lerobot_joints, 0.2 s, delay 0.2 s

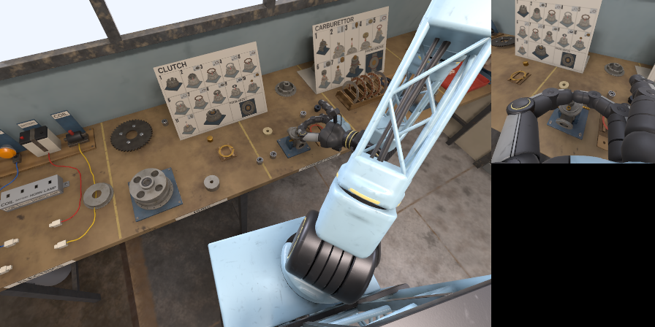R joints 44 36 -9 143 102 72 -88, 526 -191 152, 83 40 -38, 44 -90 1, 0, tips 0 -12 158, 30 106 171, 0 8 160, -30 105 171. Torso joints 497. Camera 7 184 834, 51 -15 -85, -28 -96 0
{"j1.pos": 44.1, "j2.pos": 36.0, "j3.pos": -8.5, "j4.pos": 142.6, "j5.pos": 102.1, "j6.pos": 72.0, "j7.pos": -87.8, "grip.pos": 0, "thumb_x.pos": 0.0, "thumb_y.pos": -12.0, "thumb_z.pos": 157.8, "index_x.pos": 30.3, "index_y.pos": 106.1, "index_z.pos": 170.7, "middle_x.pos": 0.0, "middle_y.pos": 8.2, "middle_z.pos": 159.8, "ring_x.pos": -30.3, "ring_y.pos": 104.9, "ring_z.pos": 170.6, "t1.pos": 497.4}

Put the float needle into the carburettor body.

{"j1.pos": 48.5, "j2.pos": 45.3, "j3.pos": -6.1, "j4.pos": 140.0, "j5.pos": 99.9, "j6.pos": 83.1, "j7.pos": -94.7, "grip.pos": 0, "thumb_x.pos": 0.0, "thumb_y.pos": -9.4, "thumb_z.pos": 156.4, "index_x.pos": 30.3, "index_y.pos": 106.2, "index_z.pos": 170.7, "middle_x.pos": 0.0, "middle_y.pos": 4.2, "middle_z.pos": 157.3, "ring_x.pos": -30.3, "ring_y.pos": 105.0, "ring_z.pos": 170.6, "t1.pos": 497.5}
